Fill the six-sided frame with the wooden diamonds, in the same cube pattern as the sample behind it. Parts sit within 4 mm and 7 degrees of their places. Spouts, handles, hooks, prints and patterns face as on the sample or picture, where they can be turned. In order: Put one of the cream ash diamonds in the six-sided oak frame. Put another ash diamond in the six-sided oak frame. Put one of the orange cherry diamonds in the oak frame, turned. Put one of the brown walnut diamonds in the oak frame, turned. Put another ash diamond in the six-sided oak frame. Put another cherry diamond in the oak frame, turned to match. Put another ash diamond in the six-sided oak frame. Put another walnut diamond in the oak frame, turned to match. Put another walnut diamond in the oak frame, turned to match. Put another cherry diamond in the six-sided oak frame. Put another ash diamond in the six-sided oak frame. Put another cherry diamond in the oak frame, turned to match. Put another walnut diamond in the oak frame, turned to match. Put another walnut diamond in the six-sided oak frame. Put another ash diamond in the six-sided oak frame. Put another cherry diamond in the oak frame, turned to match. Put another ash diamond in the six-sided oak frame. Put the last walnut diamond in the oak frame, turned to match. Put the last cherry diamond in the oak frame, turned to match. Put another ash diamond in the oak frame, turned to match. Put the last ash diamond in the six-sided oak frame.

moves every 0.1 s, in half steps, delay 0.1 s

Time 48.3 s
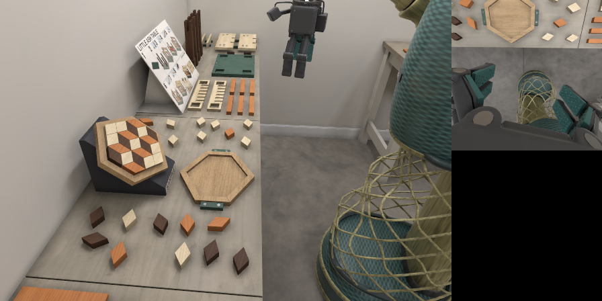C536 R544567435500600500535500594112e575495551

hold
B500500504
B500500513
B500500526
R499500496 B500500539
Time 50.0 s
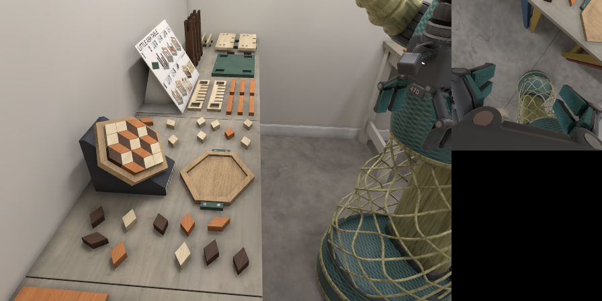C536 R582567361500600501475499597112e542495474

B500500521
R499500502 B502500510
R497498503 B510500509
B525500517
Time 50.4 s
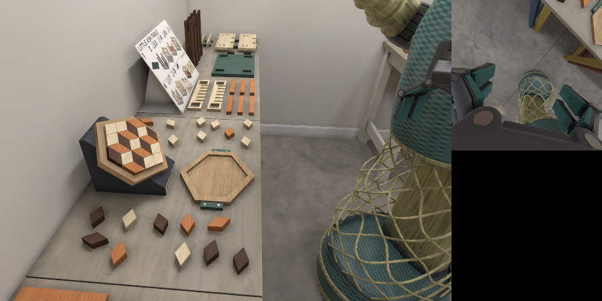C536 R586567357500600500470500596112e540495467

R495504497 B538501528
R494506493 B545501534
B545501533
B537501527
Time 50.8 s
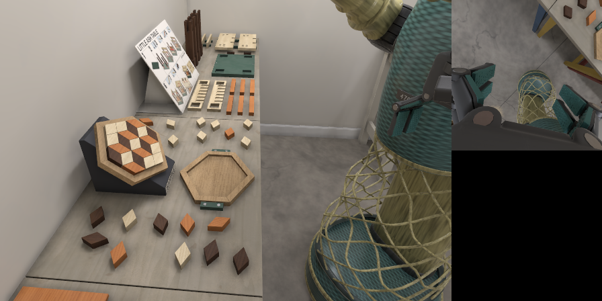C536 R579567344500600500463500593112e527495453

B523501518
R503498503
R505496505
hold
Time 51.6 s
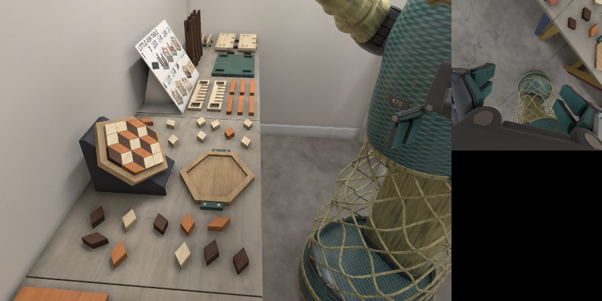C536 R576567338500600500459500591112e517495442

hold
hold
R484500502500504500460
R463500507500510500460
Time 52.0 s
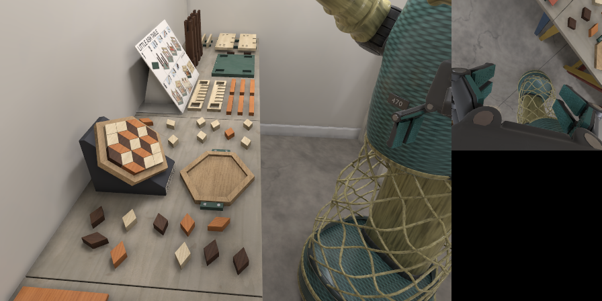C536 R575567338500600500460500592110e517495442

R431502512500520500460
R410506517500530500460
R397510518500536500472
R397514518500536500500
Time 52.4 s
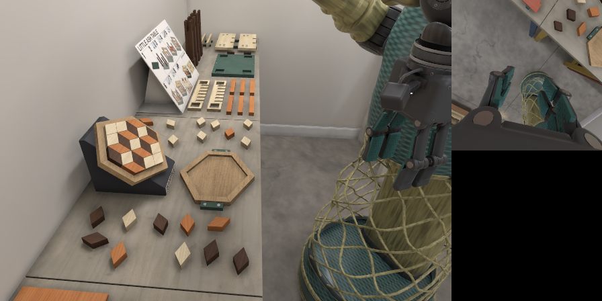C536 R557568341500600500479500598045e512496452

R397518516500534500500
R395522516500534502500
R397526518500536502500
R401530517500536502500
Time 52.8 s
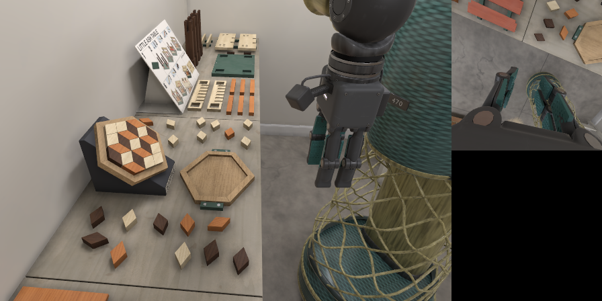C536 R534573344500600501506499600044e507500460

R401536517500534502500
R405540516500534502500
R405546516498536500500
R409550515498534500500
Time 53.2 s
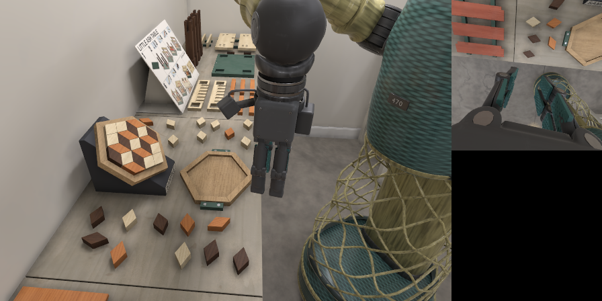C536 R513582347500600500532500595044e503505466

R413556516500534502500
R415560514500536502500
R421568512500534502500
R425574513500534502500
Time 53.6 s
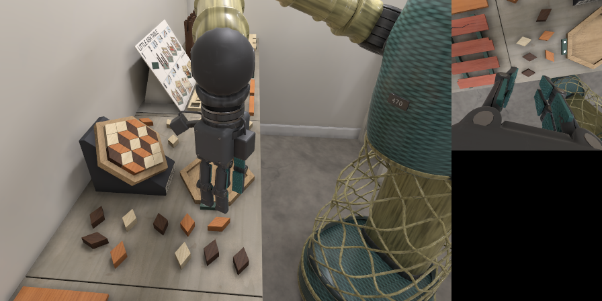C536 R494595350500600501556499583044e500512467

R435580511500534502500
R441586510499536502500
R453592509499534502500
R463592509500534500500
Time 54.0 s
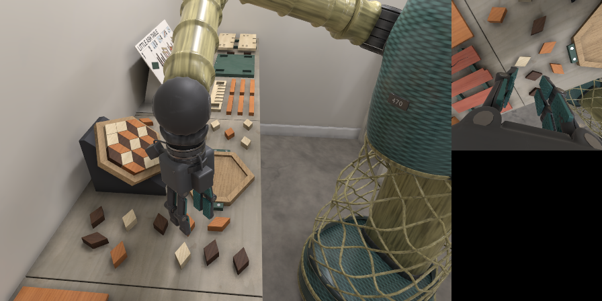C536 R482611352500600500574500568044e497519467

R477584505500530500500e494532485
R486572501499524502500e497524486
R496548501499516502500e496520493
R499530502500510500500
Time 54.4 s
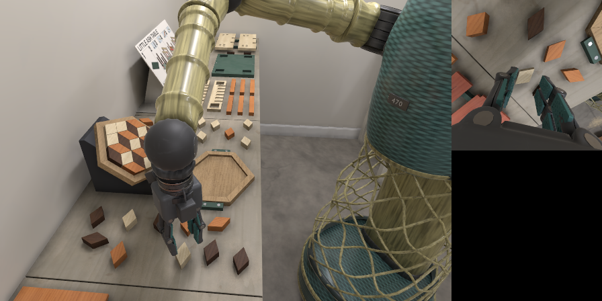C536 R477628353500600501586500551044e496527464

R500512500
hold
hold
hold
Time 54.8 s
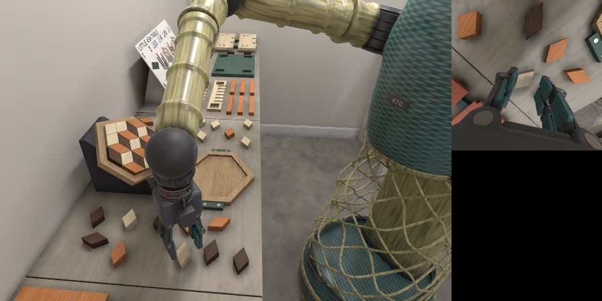C536 R477631353500600501587500549044e495529463

R500510498
R497520495
R496528493
R499530494
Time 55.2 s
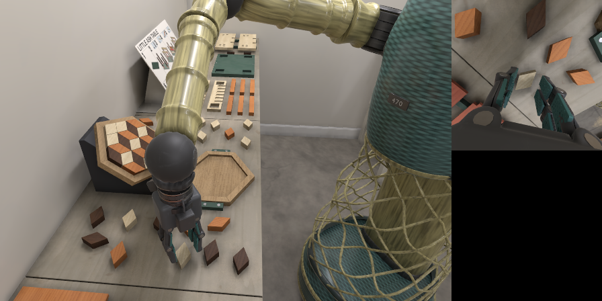C536 R477634352500600500587500549044e495531463

R501522498
R500512500
R500504500
hold
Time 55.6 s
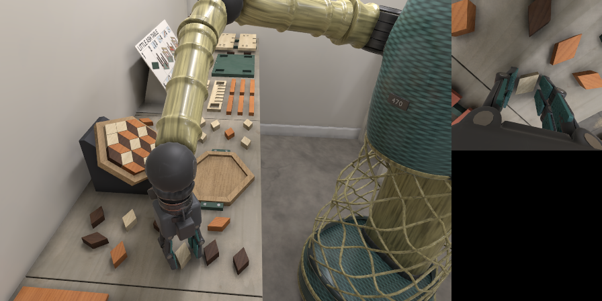C536 R476638352500600501587499549044e495534461

R500500500498500500485
hold
hold
hold
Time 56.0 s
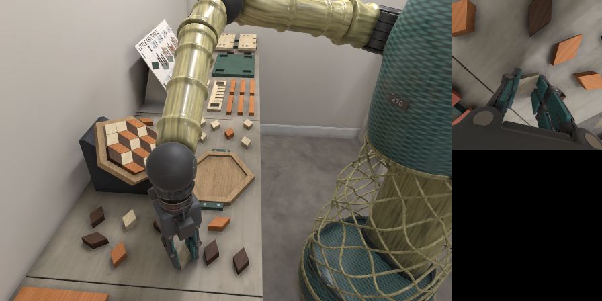C536 R476638352500600500587500549030e495534462

R502500500502500500497
hold
R500500500500500500496
R500500500500500500508
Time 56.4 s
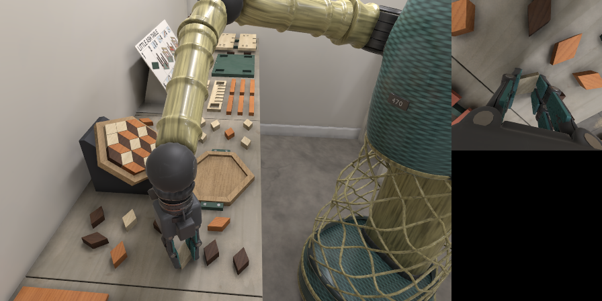C536 R477638352500600500587500549030e495534461

hold
hold
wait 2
R502482501500500500490
R506462509
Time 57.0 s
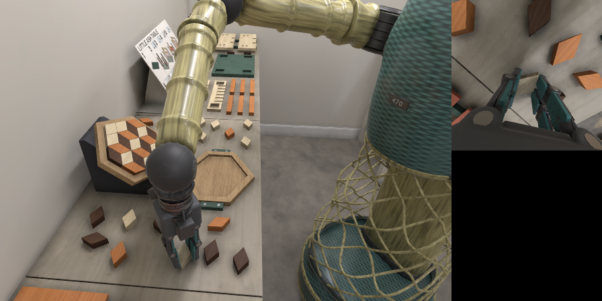C536 R477638352500600500587499549030e495533462

R517440529500502500500
R529432555
R541444577500502500500
R548468590500502498500
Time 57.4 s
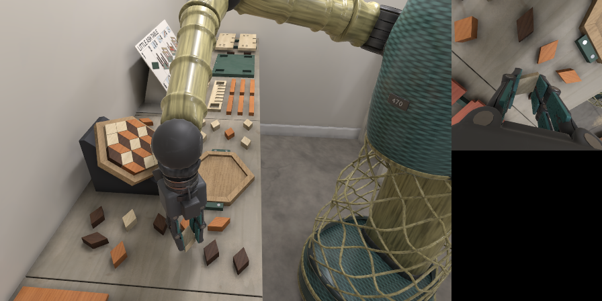C536 R481625360499600500588501548030e495522474

R551488597501504498500
R552498599
R552500599501502498500
R552500599501502498500
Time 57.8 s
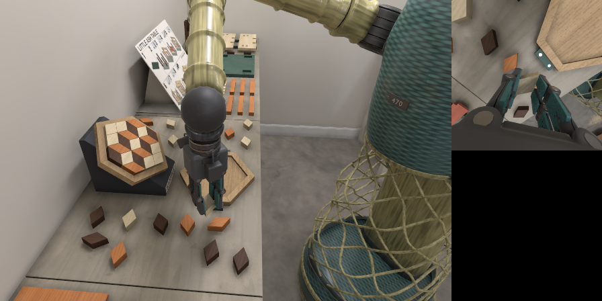C536 R492623381500600500589501546030e495516494

R552500601
R552500599501502498500
R554502598501504498500
R551508595
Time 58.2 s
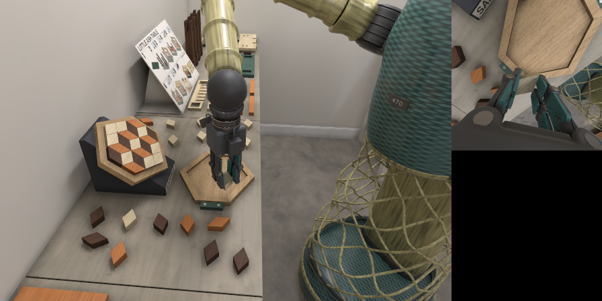C536 R501623400500600500589500545030e497513509

R541520579502502500500
R530532559
R518532533502502500500
R509524512
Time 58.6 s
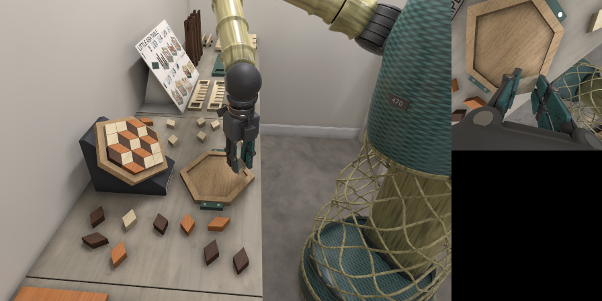C536 R509627417500600500590500543030e500513523

R503514503
hold
hold
hold
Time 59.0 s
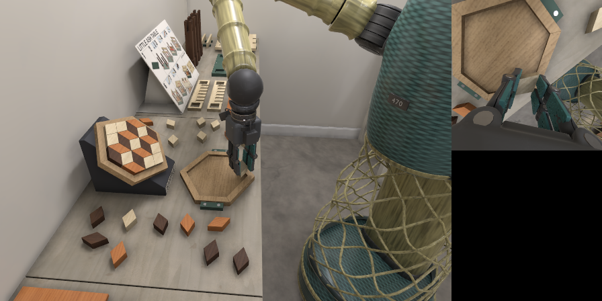C536 R510630419500600500590500543030e499515524

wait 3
R500508498
R500516498
R501522498
R501520498
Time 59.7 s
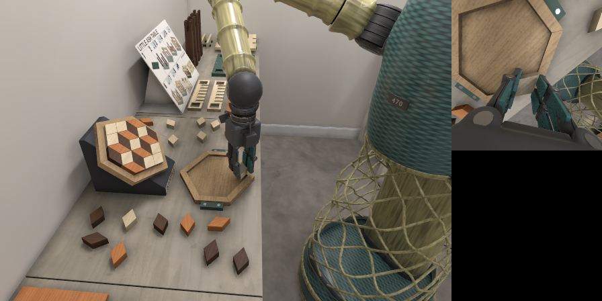C536 R510633419500600500590500543030e499516522

R502516500
R504512499500500500515
hold
hold
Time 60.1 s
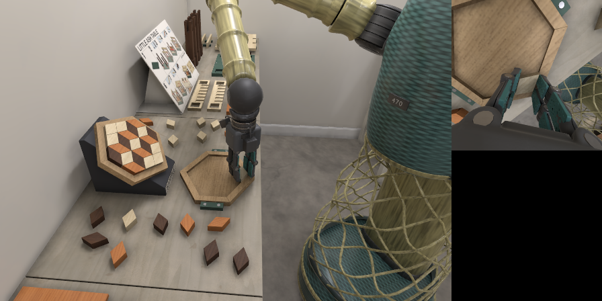C536 R511636419500600500590499543041e498517521

hold
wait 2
R501484506500498500500
R502466516500496500500
R507458548498492500500
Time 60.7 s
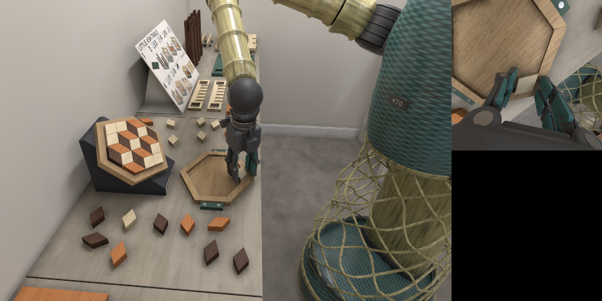C536 R511634419500600500590500544045e499515524

R512462579498490500500
R513476600500488500500
R515492607502488500500
R515500607502488500500e551530624
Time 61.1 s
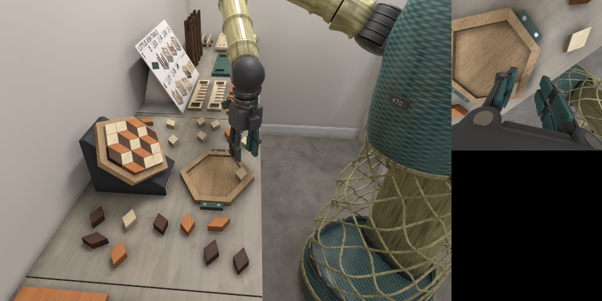C536 R513627434500600499587501550045e505514541

R514502604500488500500
R514508593502488500500
R511512573502490500500
R507514546502494500500
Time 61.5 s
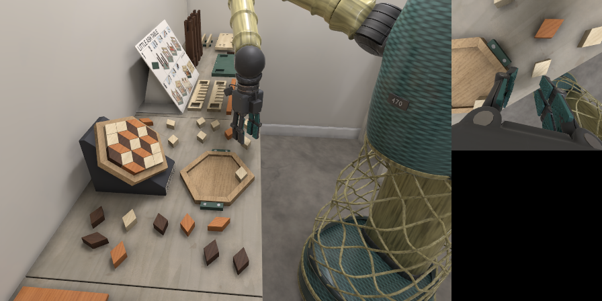C536 R515628456500600499582501557045e517521567

R504514524
R500508510502498500500
hold
hold
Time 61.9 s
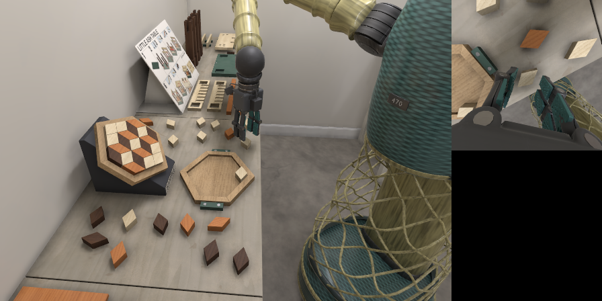C536 R516631463500600499580500560045e521525574

hold
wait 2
R500500498
hold
hold
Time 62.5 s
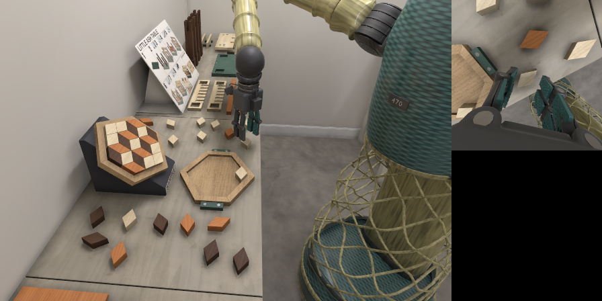C536 R516630463500600499580500560045e521525574

hold
R502510500
R501520498
R500526498500502500500
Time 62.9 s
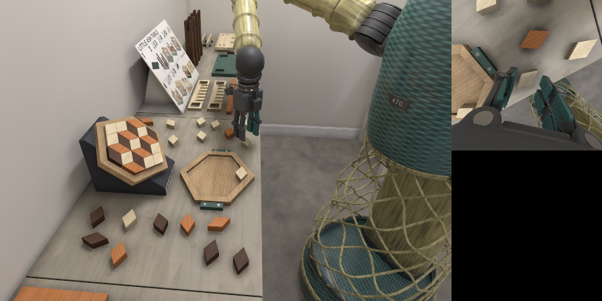C536 R516631463500600500580500560045e521525573

R500526498
R502520500
R502512500
hold
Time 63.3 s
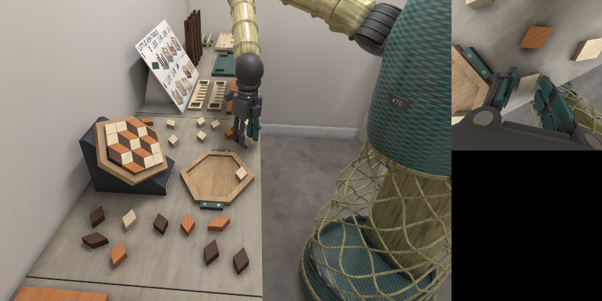C536 R516637463500600500580500559045e518527571

hold
R500500498500500500484
hold
hold
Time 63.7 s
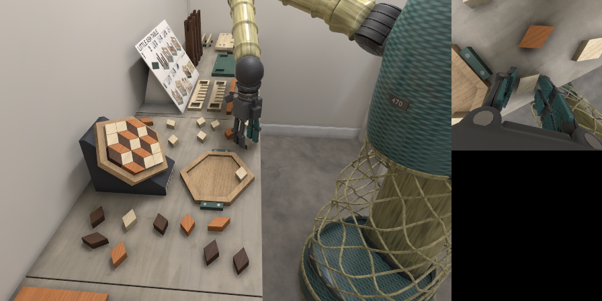C536 R516637463500600499580500559044e518527571

hold
hold
hold
R499482496500500500490
R497462488500502500490
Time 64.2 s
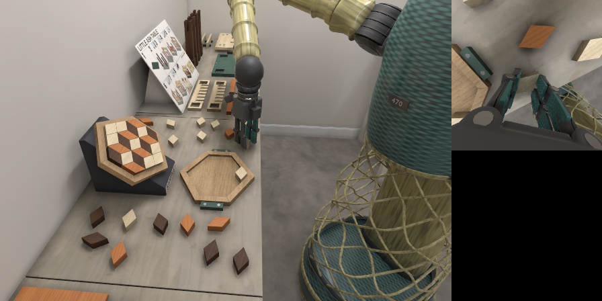C536 R515636462500600499580500559030e519526571

R493444463500504500490
R487438435500508500500e475456444
R481454412502510500500e457454412
R478476396500510500500e446464393
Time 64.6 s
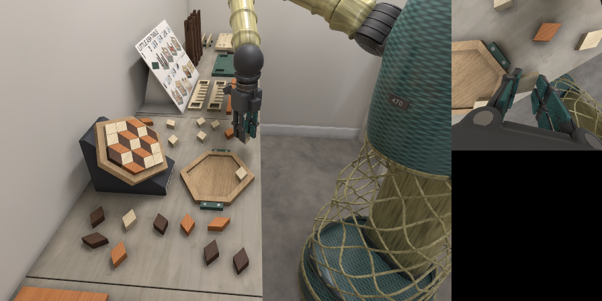C536 R513625450500600500583500555030e514517559

R475494393500510500500e446472385
R475500393498512500500
R474500391498512500500
R478502396498510500500
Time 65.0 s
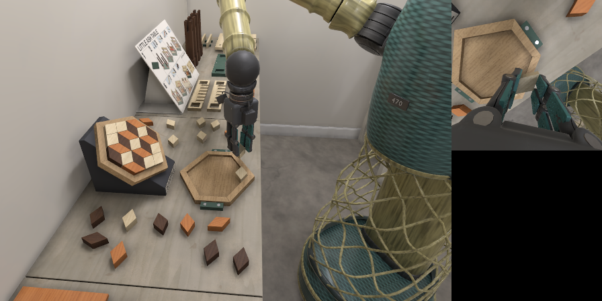C536 R508624427501600500588499548030e503512534

R481514412498508500500
R485524434499506502500
R491526461499504502500
R496522482498504500500
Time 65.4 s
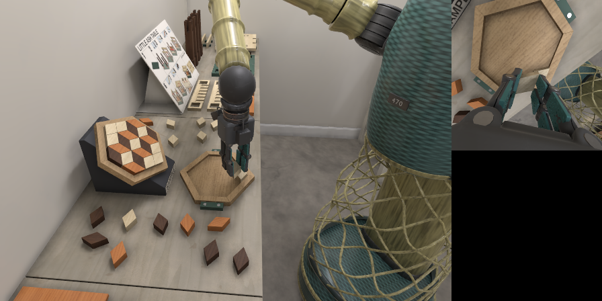C536 R505627412500600500590500544030e499512519

R499512494
hold
hold
R500500500
R500502500
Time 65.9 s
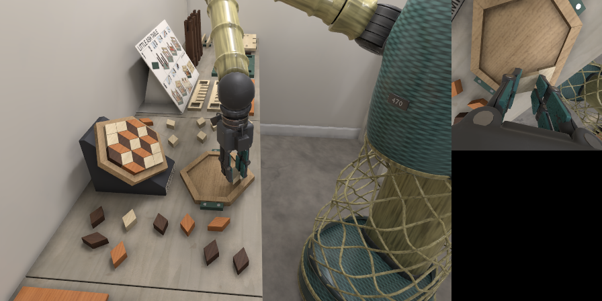C536 R505629411500600499590500543030e498514516

R500508500
R500516500
R502518500
R504514501
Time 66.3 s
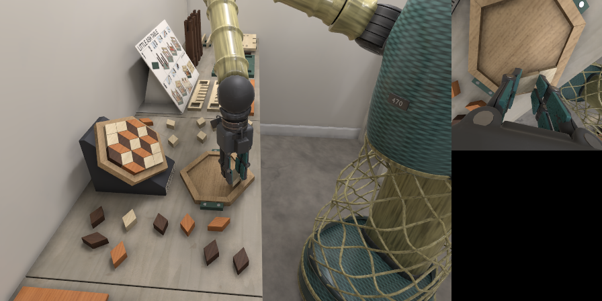C536 R505632411500600500590500543030e498515516

R504508501
R504504499500500500515
hold
hold
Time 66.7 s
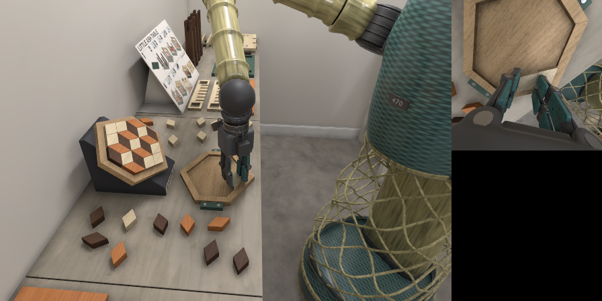C536 R506634411500600500590500543041e497516515

hold
hold
hold
R494484493500498502500
R485470481500496502500
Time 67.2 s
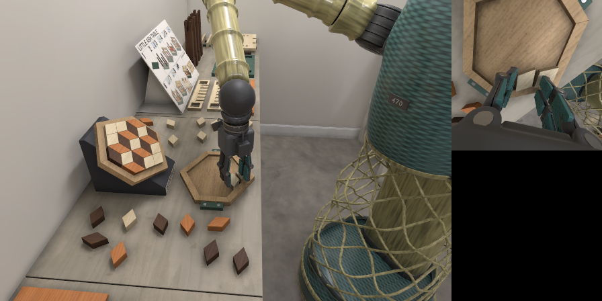C536 R506633411500600500590500543045e497516515

R465468455500492500500
R447476430502490500500
R433488415502488500500
R430496414500488500500
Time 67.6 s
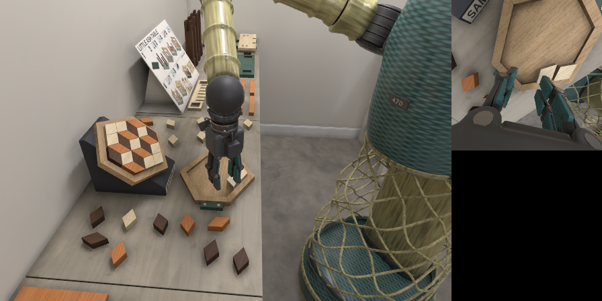C536 R497627399500600500587500548045e497514508

R430500414498488500500
R433502415498488500500
R442506427499490502500
R453512441499492502500
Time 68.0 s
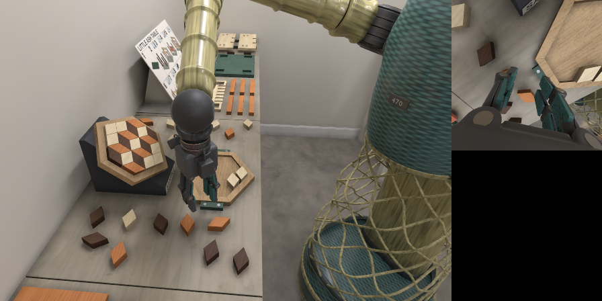C536 R481628379501600500582499557045e494521488

R471514464499494502500
R485516481500496502500
R492510494
hold
